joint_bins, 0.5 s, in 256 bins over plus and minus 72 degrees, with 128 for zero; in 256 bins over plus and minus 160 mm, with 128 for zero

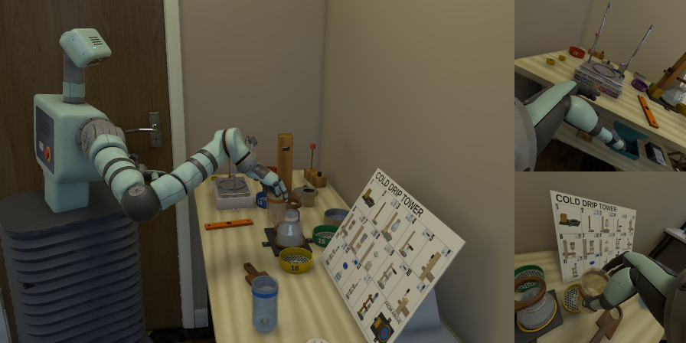R joints -10 73 34 115 77 -105 127, 408 -579 1022, 43 10 -90, 20 -98 -1, 33, tips 12 9 104, 12 70 105, 6 38 53. L joints -4 16 -36 132 27 -52 88, 334 -22 876, 8 -92 -39, -99 -13 11, 81, tips 13 10 103, 18 -89 104, 3 -90 105. Torso joints 238. Base. Camera -366 -1604 1570, 53 77 -35, 82 -57 0

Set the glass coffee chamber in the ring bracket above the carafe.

172 145 86 112 135 144 116 56 128 128 128 128 128 128 128 128 128 128 128 128 128 128 128 128 255 128 128 128 128 128 128 128 128 128 128 128 128 128
